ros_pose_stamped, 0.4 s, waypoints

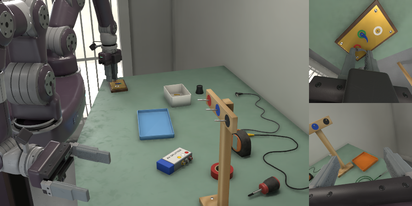R 233 -440 189, 94 -34 -7, -35 -92 -20, 94. L 201 513 35, 0 -1 -100, -68 -74 1, 23. Base. Camera 343 -1099 644, 2 91 -42, 100 -4 -4
right_pose: {position: {x: 0.2326, y: -0.4403, z: 0.1891}, orientation: {x: 0.704, y: -0.199, z: 0.680, w: 0.053}}
right_gripper: {position: 0.0940}
left_pose: {position: {x: 0.2012, y: 0.5129, z: 0.0346}, orientation: {x: 0.932, y: -0.363, z: 0.000, w: 0.004}}
left_gripper: {position: 0.0232}
base: {forward: 0.0000, left: 0.0000, turn_left: 0.000}

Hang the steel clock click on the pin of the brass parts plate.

right_pose: {position: {x: 0.2326, y: -0.4401, z: 0.1892}, orientation: {x: 0.704, y: -0.199, z: 0.680, w: 0.053}}
left_pose: {position: {x: 0.2015, y: 0.5136, z: 0.0316}, orientation: {x: 0.932, y: -0.363, z: 0.000, w: 0.004}}
left_gripper: {position: 0.0000}
base: {forward: 0.0001, left: -0.0002, turn_left: 0.000}
